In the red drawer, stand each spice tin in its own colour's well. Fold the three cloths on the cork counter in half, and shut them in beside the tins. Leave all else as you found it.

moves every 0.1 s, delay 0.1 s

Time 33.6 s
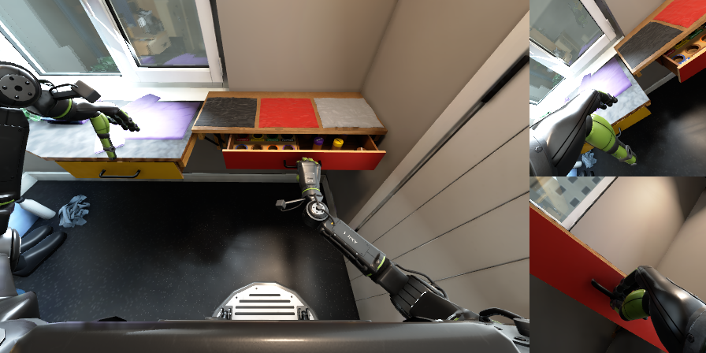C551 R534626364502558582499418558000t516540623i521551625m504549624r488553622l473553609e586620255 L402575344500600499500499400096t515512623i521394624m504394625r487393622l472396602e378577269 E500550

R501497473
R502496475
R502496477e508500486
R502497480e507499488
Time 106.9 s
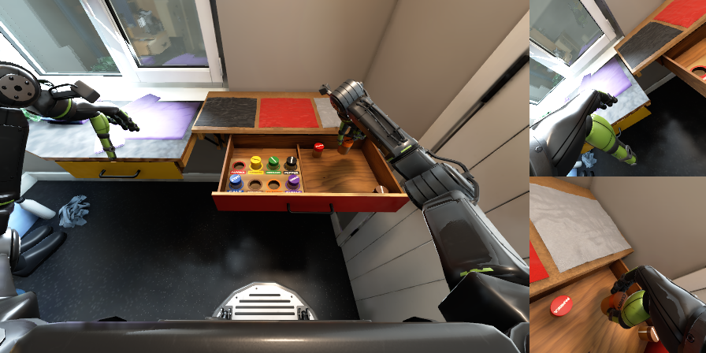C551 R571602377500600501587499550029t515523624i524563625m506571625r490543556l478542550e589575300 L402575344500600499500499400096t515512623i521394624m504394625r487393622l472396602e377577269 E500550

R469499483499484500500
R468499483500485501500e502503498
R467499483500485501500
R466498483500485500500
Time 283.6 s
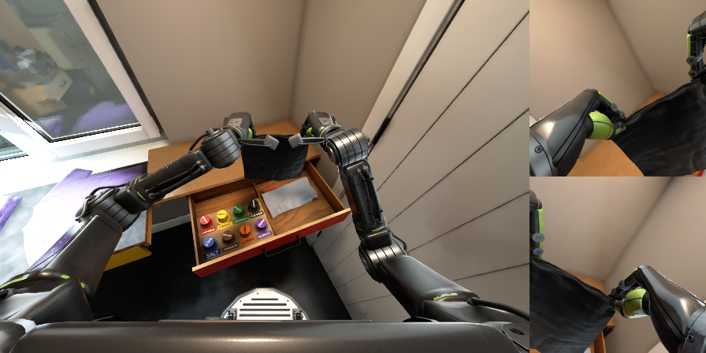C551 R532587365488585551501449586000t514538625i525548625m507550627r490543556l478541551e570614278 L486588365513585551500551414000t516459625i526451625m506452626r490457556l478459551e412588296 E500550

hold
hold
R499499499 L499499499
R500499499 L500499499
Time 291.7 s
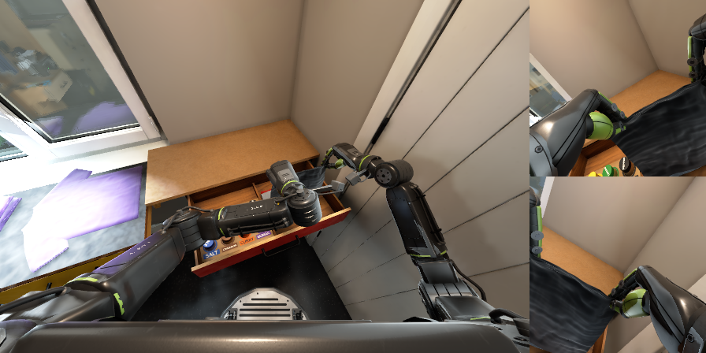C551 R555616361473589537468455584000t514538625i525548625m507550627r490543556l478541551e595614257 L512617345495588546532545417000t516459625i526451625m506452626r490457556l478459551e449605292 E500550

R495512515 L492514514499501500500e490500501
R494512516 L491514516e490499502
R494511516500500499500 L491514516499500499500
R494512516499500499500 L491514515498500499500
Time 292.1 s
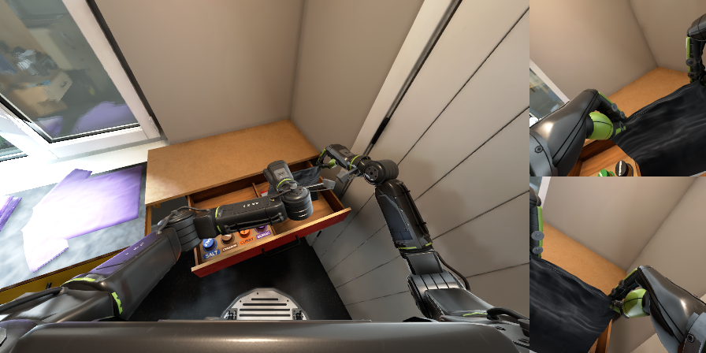C551 R552622368473589536468456584000t514538625i525548625m507550627r490543556l478541551e591614261 L509623351496589545532544416000t516459625i526451625m506452626r490457556l478459551e446605292 E500550

R495512515 L492514514
R495512514 L492514514
R495512514500500499500 L492514514499500500500
R494512515499500499500 L492514514
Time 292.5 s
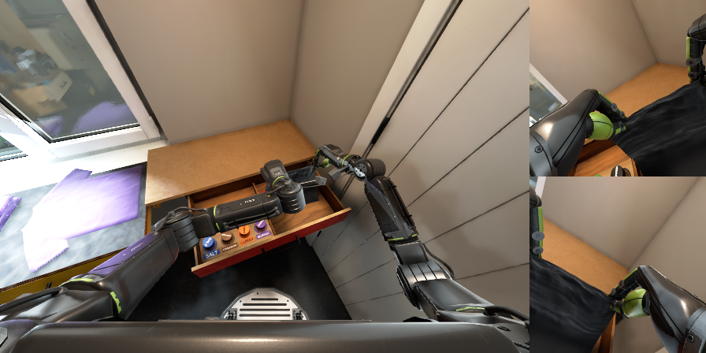C551 R550629374474590535467458585000t514538625i525548625m507550627r490543556l478541551e588614266 L507629358496590544533543416000t516459625i526451625m506452626r490457556l478459551e445605292 E500550

R494512515 L492514514499501499500
R494512515 L491514515
R494512514500500499500 L491514515499500499500
R495511515499500499500 L492514515498500499500
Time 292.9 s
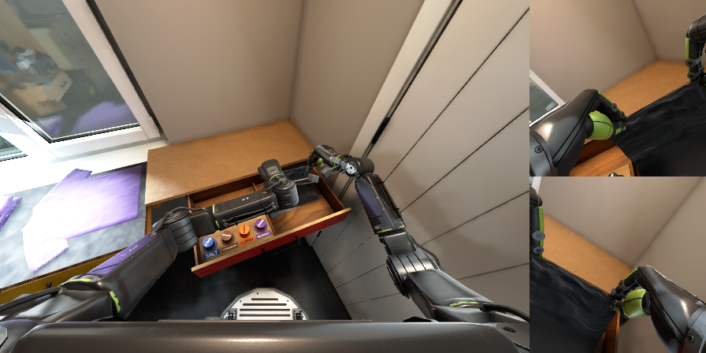C551 R548635380474591533467459585000t514538625i525548625m507550627r490543556l478541551e583613271 L504635364497590543533541415000t516459625i526451625m506452626r490457556l478459551e444605291 E500550

R495512515 L492514514e498496503
R494512515 L492514514
R495514513499501499500 L492516513499500500500
R496515509 L494517509498500499500
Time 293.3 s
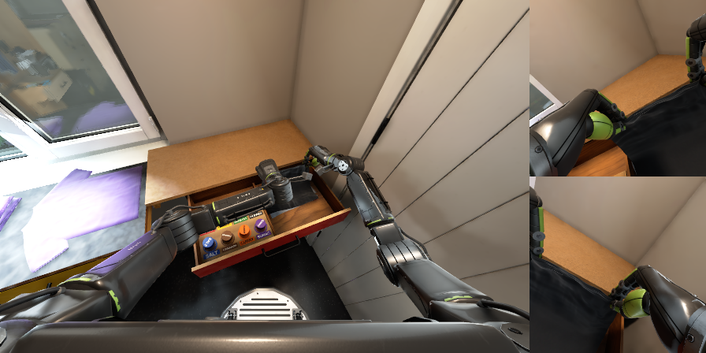C551 R545642386475591531467461586000t514538625i525548625m507550627r490543556l478541551e579612277 L502642370497591541533540414000t516459625i526451625m506452626r490457556l478459551e444604292 E500550

R499513503499500499500 L497515502498501499500
R502512496498500498500 L499513496497501499500
R505509489497500498500 L502511488496500498500
R506508483497500499500 L504510483496500498500
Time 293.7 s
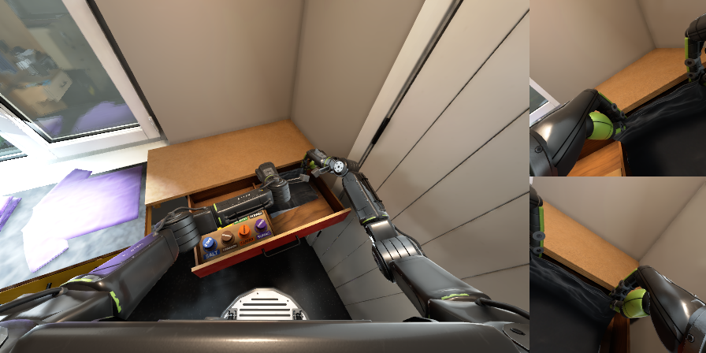C551 R546647385476593528467465588000t514538625i525548625m507550627r490543556l478541551e578612277 L503648369499593537534535413000t516459625i526451625m506452626r490457556l478459551e445606290 E500550

R506508483497500499500 L504510483
R506509486498500499500 L503511486498500499500
R505508490498500499500 L502510489498500499500
R503506493 L500508493498500499500
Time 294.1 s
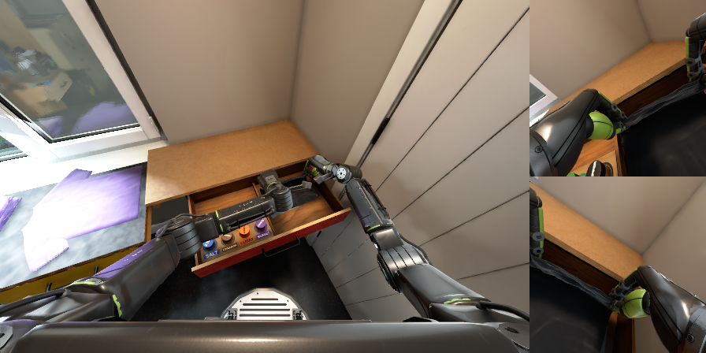C551 R548652380477594525466469589000t514538625i525548625m507550627r490543556l478541551e580614273 L505652363500594534534532412000t516459625i526451625m506452626r490457556l478459551e446609288 E500550

R501503497 L499505496
hold
hold
hold
R501499497500500499500 L499501497
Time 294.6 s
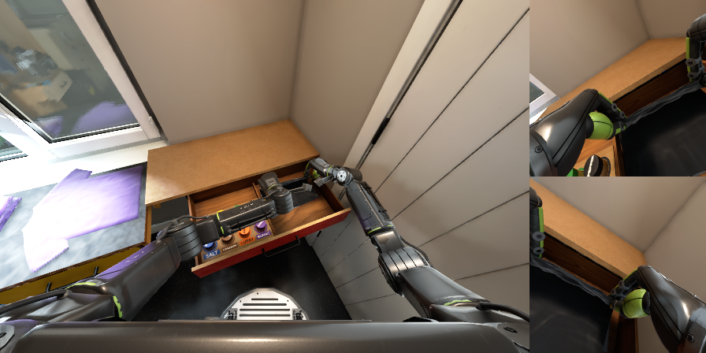C551 R548653379477594524466469589000t514538625i525548625m507550627r490543556l478541551e581614272 L505654362500594533534531411000t516459625i526451625m506452626r490457556l478459551e446609287 E500550

R502502495 L499504495
R502505493500500499500 L499506494
R503506491500501498500 L499508493499500500500e499501499
R503508490 L500510492
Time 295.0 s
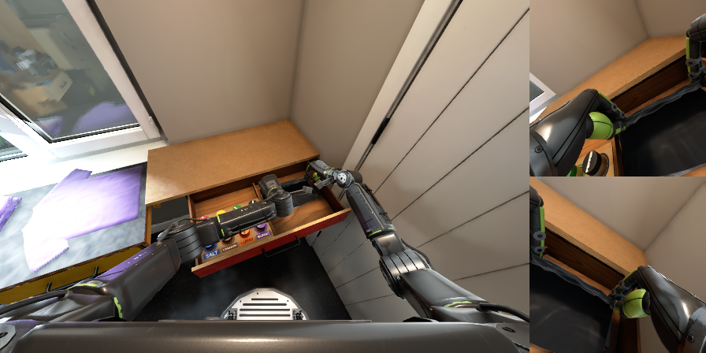C551 R549656376479595524466470589000t514538625i525548625m507550627r490543556l478541551e581615269 L506657360500594533534531411000t516459625i526451625m506452626r490457556l478459551e446610286 E500550

R504509490501500498500 L500510492499500499500
R504510490 L500511492
R504510489500501498500 L500512492
R504510489 L500512492499501500500
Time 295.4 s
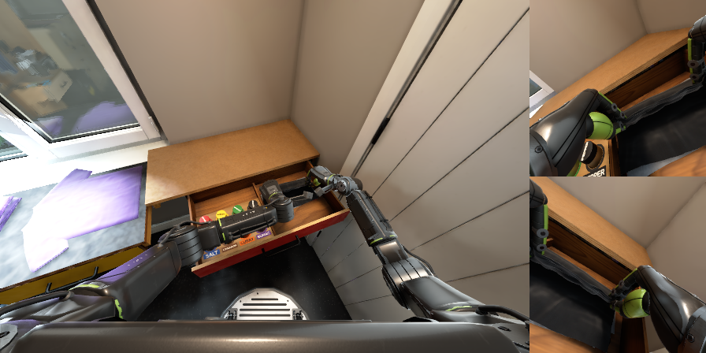C551 R551661372482595524466471589000t514538625i525548625m507550627r490543556l478541551e582617265 L507661357501595532535530411000t516459625i526451625m506452626r490457556l478459551e447612284 E500550

R503509490500500499500e499504492 L500511492
R503509491500500499500 L500511493499500499500
R503509492 L500510494
R503507493500500499500 L499508495499500500500
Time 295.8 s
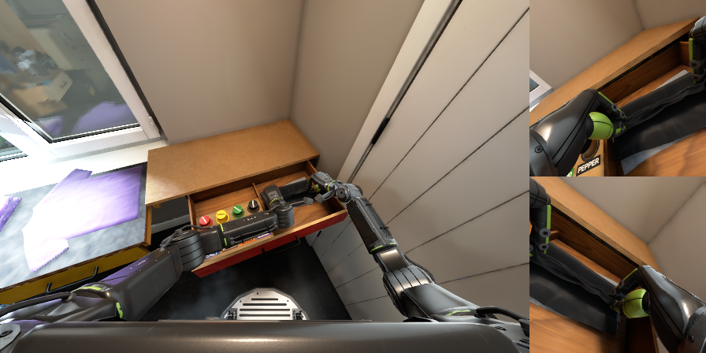C551 R552666368483596524466472590000t514538625i525548625m507550627r490543556l478541551e582619262 L508666354502595531535529411000t516459625i526451625m506452626r490457556l478459551e448613283 E500550

R502504495 L499506496
R501501497500500499500 L499503497
hold
L498500499
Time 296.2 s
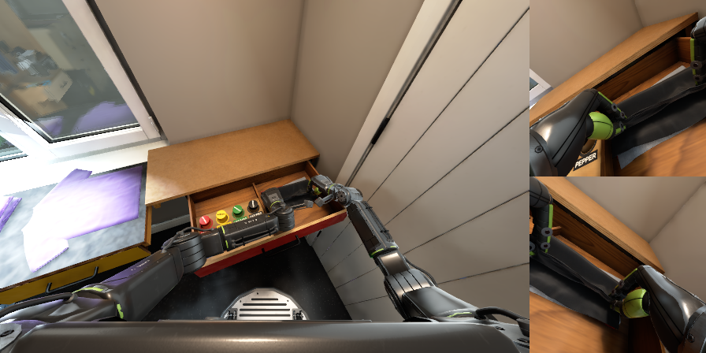C551 R552667367483596523466472590000t514538625i525548625m507550627r490543556l478541551e582619261 L508668353501595530534528410000t516459625i526451625m506452626r490457556l478459551e448614282 E500550

hold
Ri496490496 Lt501478491m499510494
Rt502513495i499500500m500498497r500499502l500499501 Lt500490495i498502499m500500497r500501502l500500501
Rt501490499i502517502m500518500r500498505l501498506 Lt499512500i500485502m500481500r500502507l500501503
Rt501475499i500530501m500528500r500496507l501498505 Lt498529500i499471501m500469501r500502505l501502507
Rt500471500i500530499m499530499r500498507l500499503 Lt498532500i499473500m500474500r500501503
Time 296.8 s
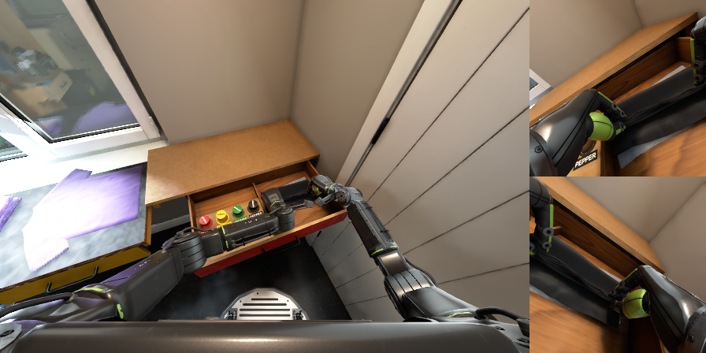C551 R553667367484596524466472590008t515536624i526557627m507559626r490542559l479540554e582619261 L508668353501595530534528410006t516463624i526443627m506441625r490459560l478459553e448614282 E500550

Rt500481500i498519498m499517499l500500502 Lt499520499i499481498m500483499r500500502
Rr500501503 Lt500507499i498492498r500500502l500500502
Li499497499r500500502
Rr500500501l500500502 Lr500500502
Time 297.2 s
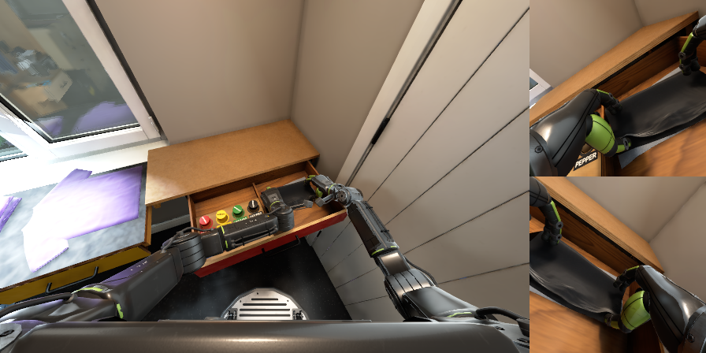C551 R553667367484596524466472590056t515511625i524582625m506582626r490540565l478539557e582619261 L508668353501595530534528410055t515489624i524418625m507418625r490460563l478461559e448614282 E500550

Lr500500502
L499498499r500500502
R499498499l501500501
hold
R500498499 L500498499
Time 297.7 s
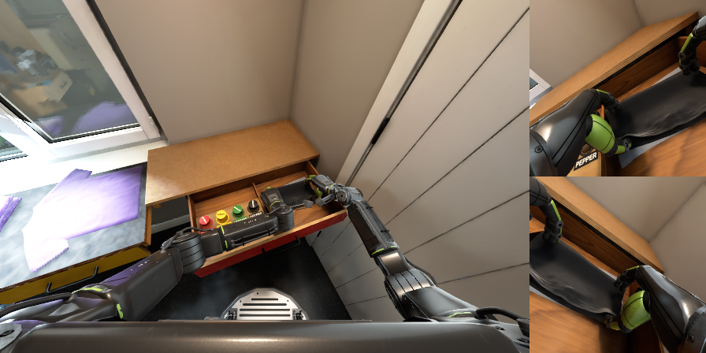C551 R553667367484596524466472590057t515511625i524582625m506582626r490540566l479539559e582619261 L507668353501595530534528410056t515489624i524418625m507418625r490460566l478461559e448614282 E500550

R500497499 L500497499
hold
R499497499 L499498499
L499498499
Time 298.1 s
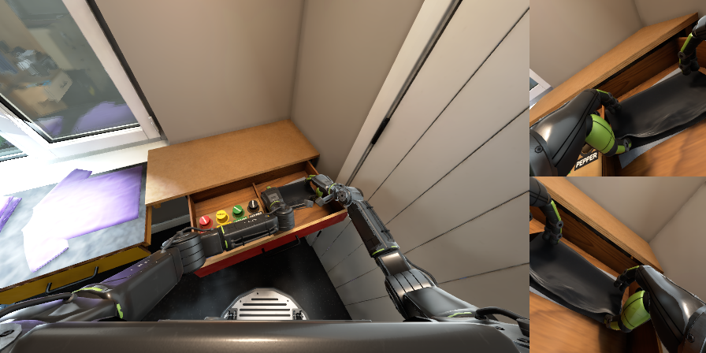C551 R553666367484596524466472590057t515511625i524582625m506582626r490540566l479539559e582619261 L508667353501595530534528410056t515489624i524418625m507418625r490460566l478461559e448614282 E500550

R499497498 L499497498
hold
R500497499
R500497499 L500498499
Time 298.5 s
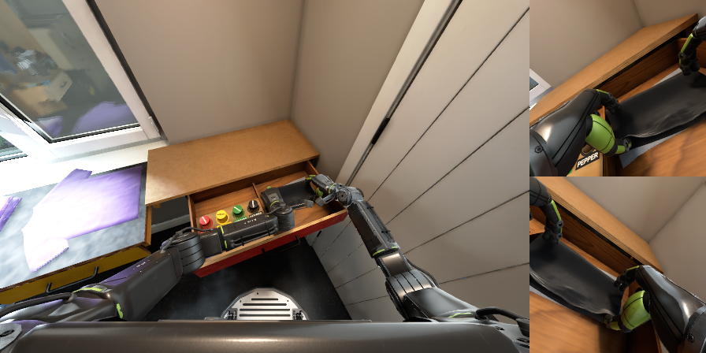C551 R553666366484596523466472590057t515511625i524582625m506582626r490540566l479539559e583619260 L508667353501595530534528410056t515489624i524418625m507418625r490460566l478461559e448614282 E500550

R500496499 L500497498
R499496498 L500496498
R499495498 L499495498
R500493498 L499493498
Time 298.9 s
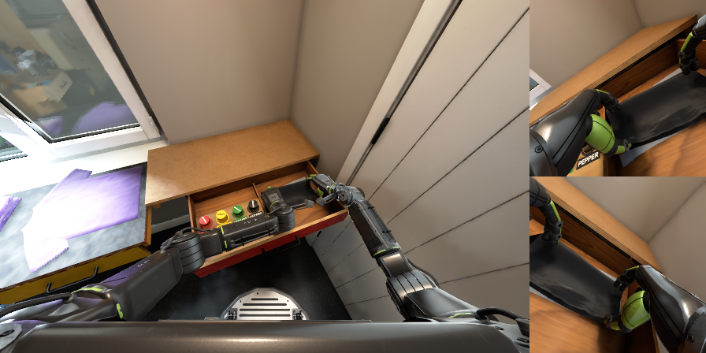C551 R553665366484596524466472590057t515511625i524582625m506582626r490540566l479539559e583619260 L508666352501595530534528410056t515489624i524418625m507418625r490460566l478461559e447614282 E500550

R500490498 L499490498
R499487498 L499487498e496497505
R499484498 L498484498
R499481498 L499481498
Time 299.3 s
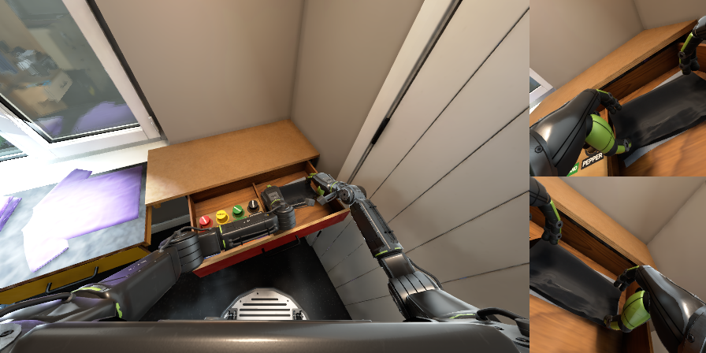C551 R553661366484596524466472590057t515511625i524582625m506582626r490540566l479539559e584619259 L508661352501595530534528410056t515489624i524418625m507418625r490460566l478461559e446613283 E500550

R499479498 L499479498
R499479498 L499479498
R499481498 L499481498
R499487498 L499488499
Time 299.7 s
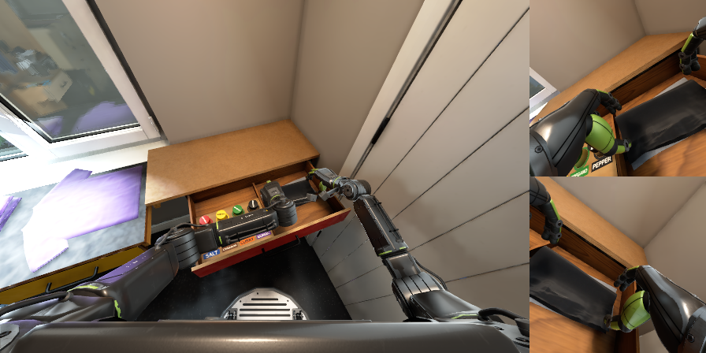C551 R553652365484596524466472590057t515511625i524582625m506582626r490540566l479539559e586618259 L508653351502595530534528410056t515489624i524418625m507418625r490460566l478461559e444612285 E500550

hold
hold
hold
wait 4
R497494494t500505500i500495500m500495500 L497494498
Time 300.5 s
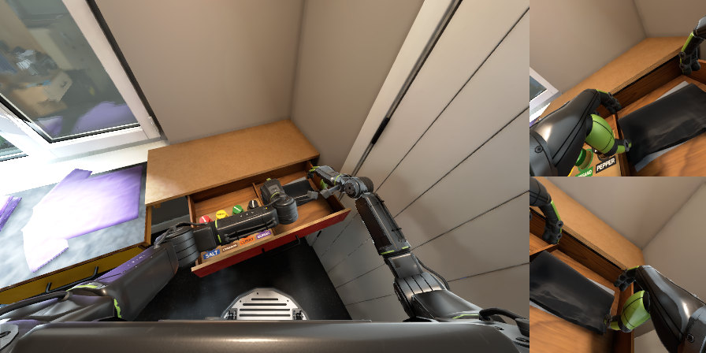C551 R553650365484596523466472590057t515511625i524582625m506582626r490540566l479539559e586618259 L508651351501595530534528410056t515489624i524418625m507418625r490460566l478461559e444612285 E500550

R496489487 L493488497500501500500
R495484480501501500500t500505500i500495500m500495500 L489482496501502500500e486496504
R494482475502501500500t500504500i500495500m500495500 L487478495502502500500e483495505
R494483471502500500500t500504500i500495500m500495500 L484477494502502500500
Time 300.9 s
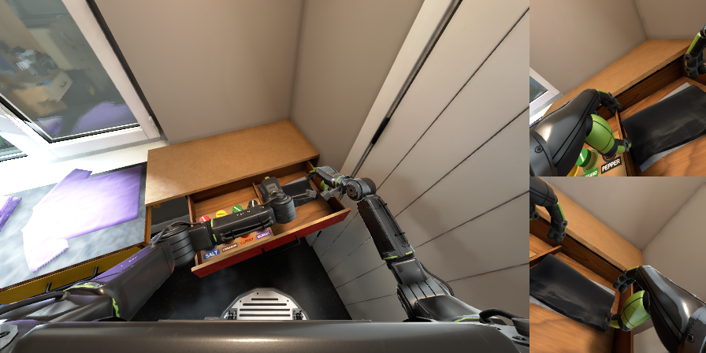C551 R551646359484596525466471590046t515516625i524577625m506577626r490540566l479539559e588619252 L505646350502595531533529410056t515489624i524418625m507418625r490460566l478461559e439610286 E500550

R495486467502500499500t500504500i500495500m500495500 L483478494501502501500
R497491466502500499500t500504500i500495500m500494500 L482480494501502501500
R498497465502500499500t500505500i500496500m500494500 L480482493502503501500
R499499464t500505500i500496500m500494500 L479485493503504501500
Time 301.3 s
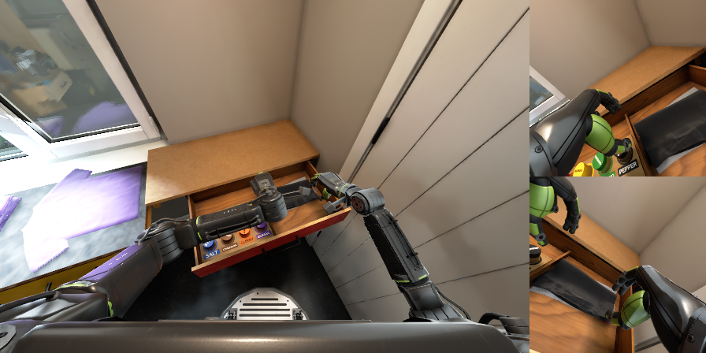C551 R550641345485595528466469589034t515521625i524570625m506569626r490540566l479539559e591620239 L498637348502594533529531410056t515489624i524418625m507418625r490460566l478461559e430609286 E500550

R501500462502501499500t500505500i500496500m500494500 L478487493503505501500
R502500462502501499500t499505500i500496500m500494500 L478488493503505501500e471493497
R503501462501501499500t499505500i500496500m500494500 L477488493503505501500
R503501465501501499500t500505500i500495500m500494500e500493461 L476488493502505501500
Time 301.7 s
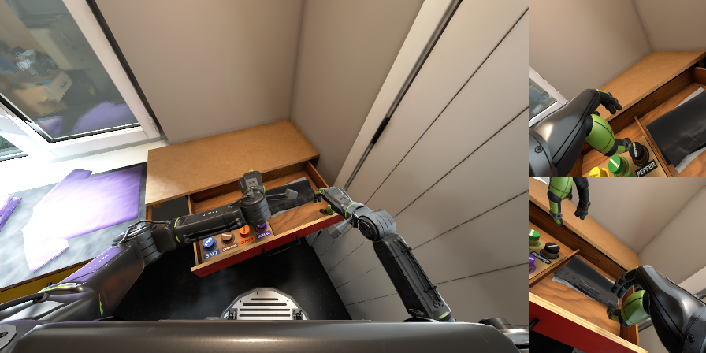C551 R550641329486594531467467588022t515527625i524565625m506562626r490540566l479539559e593618222 L489631346503593537522536409056t515489624i524418625m507418625r490460566l478461559e418607284 E500550

R503503467502500499500t500505500i500495500m500494500e498491462 L475489493502504501500
R504511469502500499500t500506500i500495500m500494500e500488462 L473490493503504501500
R505520471502500500500t500506500i500495500m500494500 L472490493503505501500
R503528479503500501500t500506500i500495500 L472491493503505501500
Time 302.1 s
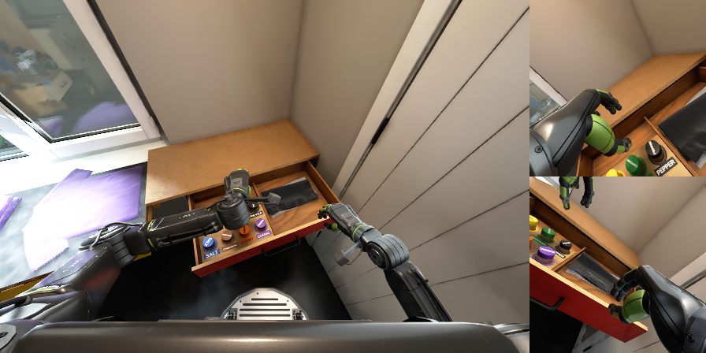C551 R552645315488593533467464587009t515533625i524559625m506554626r490540566l479539559e593613206 L478627343504591540515539409056t515489624i524418625m507418625r490460566l478461559e404602280 E500550

R502532488503500501500t500506500i500495500m500497499 L472493493503505501500
R500535494504500501500t500506500i500495500 L471494494503505501500
R500536498504500502500t500503500i500497500 L469495494503505501500e465478480
R499533501504500502500t501512496i498494498m500495498r500500499l500500499 L470497494503504501500
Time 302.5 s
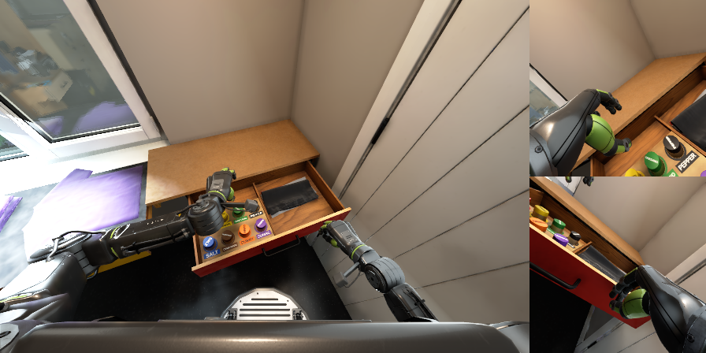C551 R553659311486591538468459585000t515540625i524553626m506551625r490540566l479539559e592612202 L465624340506589544508544410056t515489624i524418625m507418625r490460566l478461559e389595272 E500550

R498528504504500501500t503525488i497488494m499488493r500500497l500500497 L472498494502504501500
R497521507504500501500t503529485i497487494m499486492 L478498494502504500500
R496514509503500501500t502519491i498492496m499491495r500500497l501501497 L484498496
R498507507t500509496i498497499m499496498r500500497l501501498 L491499498501501500500
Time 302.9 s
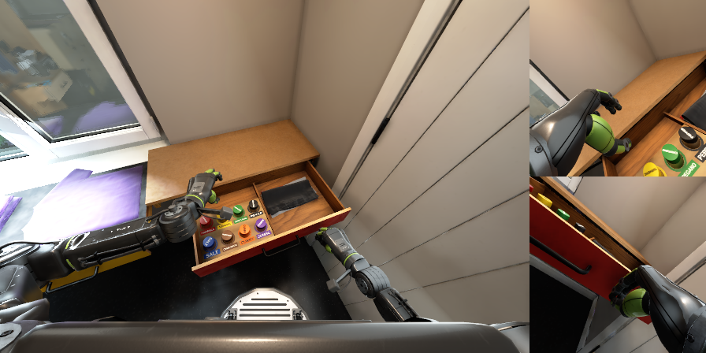C551 R552670313484588544469453583000t516546623i525551625m506548624r490540563l479539557e592614207 L455623338508588547502547412056t515489624i524418625m507418625r490460566l478461559e380588264 E500550

Rt499499500i499501501m500501501r500500497l501501498 L497500500
Rt499499500m499501501r500500497l500500498
Rr500501498l500500498
Rt499501499i500499499
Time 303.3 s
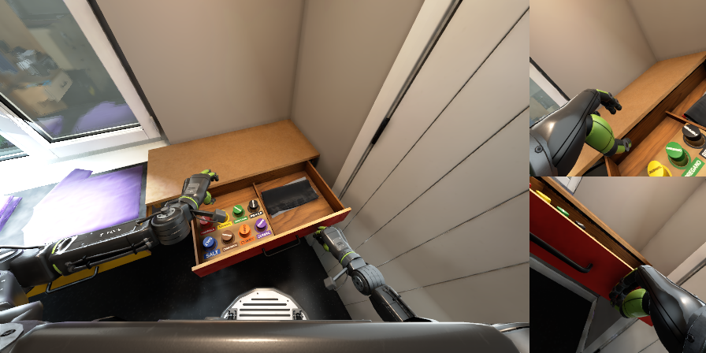C551 R552672314484588544469453582000t516543623i524553626m506549625r490540560l479540554e592615207 L453623338508588547501547412056t515489624i524418625m507418625r490460566l478461559e379587263 E500550

Rl500500501
R500500500r499501501
Ri499499500 L501500501
R501500500
hold
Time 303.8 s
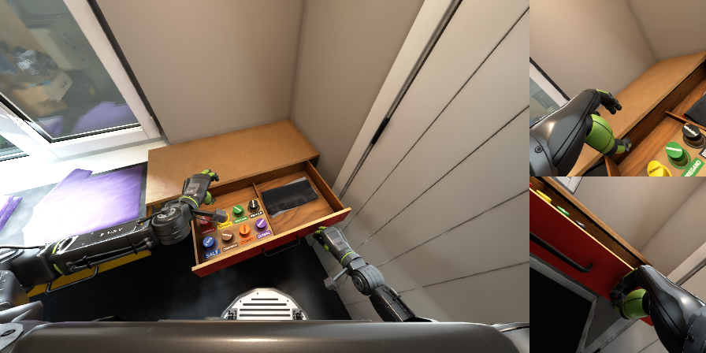C551 R552672314484588544469453583000t516543623i524553625m506549625r490541560l478540554e592615207 L453623338508588547502547412056t515489624i524418625m507418625r490460566l478461559e379587263 E500550

L500499500
Ri500498499
R499499501
R498499504
R498499505
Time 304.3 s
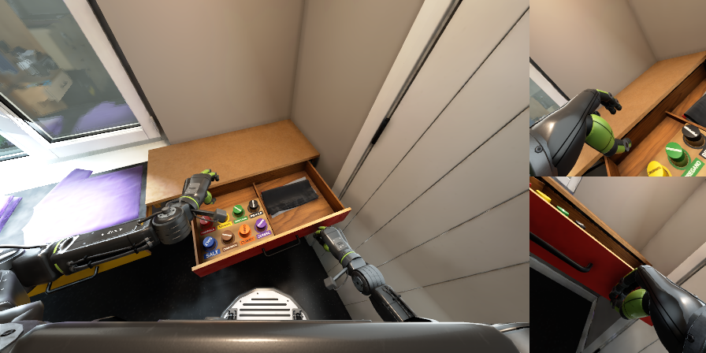C551 R552672315484588544469453583000t516542623i524552625m506549625r490541560l478540555e592615208 L453623338508588547502547412056t515489624i524418625m507418625r490460566l478461559e379587263 E500550

R498500505
R498500506
R497499508t499502500
R496499510501500501500
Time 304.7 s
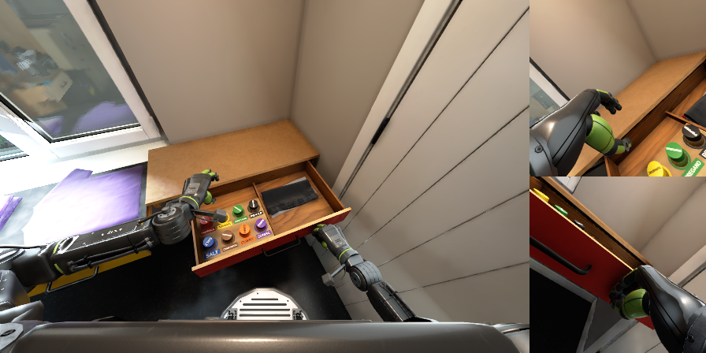C551 R551672318484588544469453582000t516542624i524552625m505548625r490541560l478540555e591616210 L453623338508588547502547412056t515489624i524418625m507418625r490460566l478461559e379587263 E500550

R495499514502500501500m500501500
R494499516502500501500
R493498519
R492498521502500501500
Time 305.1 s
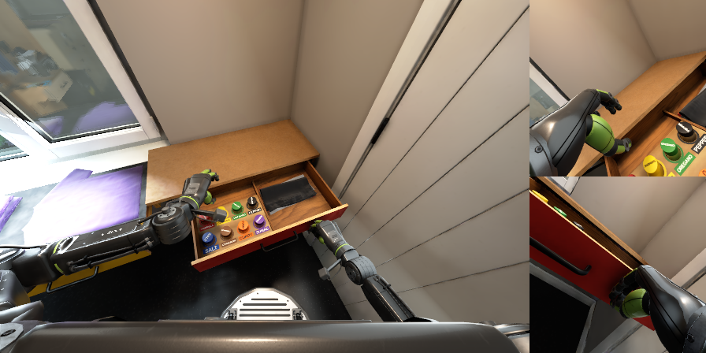C551 R549672323483587546469450581000t516542624i524552625m505547625r490541560l478540555e589619215 L453623338508588547502547412056t515489624i524418625m507418625r490460566l478461559e379587263 E500550

R492498523503500501500m500502500
R491497524
R490497525502499501500
R490497526503499501500
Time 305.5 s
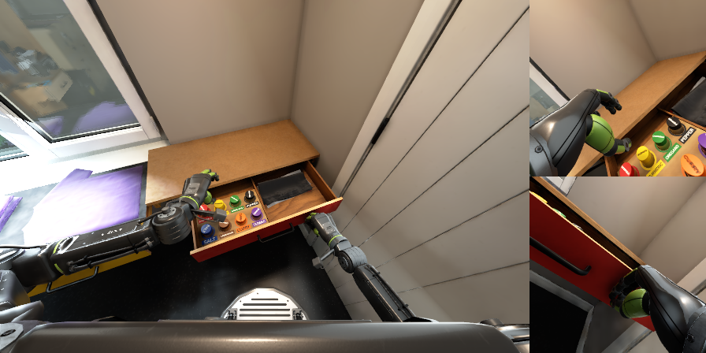C551 R545672333481585549470447579000t516542624i524552625m505547624r490541560l478540555e587622223 L453623338508588547502547412056t515489624i524418625m507418625r490460566l478461559e379587263 E500550

R490497527503500501500
R490497527503500501500
R490496527503500501500
R490497526503500501500
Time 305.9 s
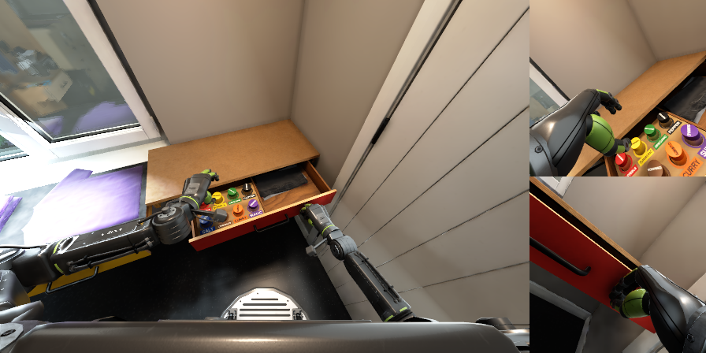C551 R541672343480583553471444577000t516542624i524552625m505548624r490541560l478540555e584624232 L453623338508588547502547412056t515489624i524418625m507418625r490460566l478461559e379587263 E500550

R490496526504500501500t500502499
R490496526503500501500m500502501
R490496526503500501500
R490497526503500501500m500503501
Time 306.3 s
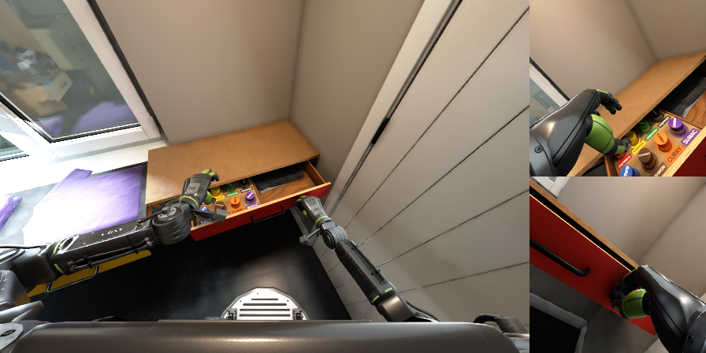C551 R537671354479580557472440574000t516542624i524552625m505547624r490541560l478540555e580625242 L453623338508588547502547412056t515489624i524418625m507418625r490460566l478461559e379587263 E500550

R489497526503500501500t499502499
R489496526503500502500
R490496526503500502500
R490496525503500501500
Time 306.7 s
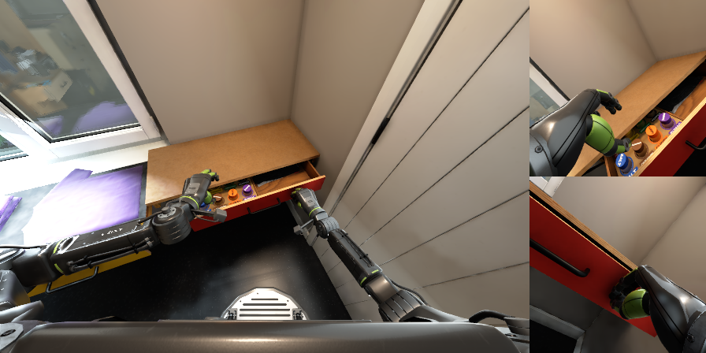C551 R533671364478577560473436572000t516541624i524552625m505546623r490541560l478540555e577624253 L453623338508588547502547412056t515489624i524418625m507418625r490460566l478461559e379587263 E500550

R490496524504499501500
R491496523504499501500t500502499
R491496522503500501500
R491496521503500501500
